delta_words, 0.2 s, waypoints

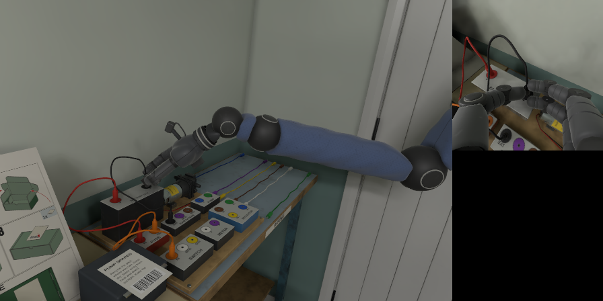R -179 353 740, -75 66 7, 9 0 100, 2, tips 0 -15 160, 15 9 160, -15 10 158. Base. Camera 1304, 3 33 94, 100 -8 0

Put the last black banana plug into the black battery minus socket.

R right 1 down 1 tipnear 1 tipright 9 close 2t500506497i500495498m500500500 B500500500
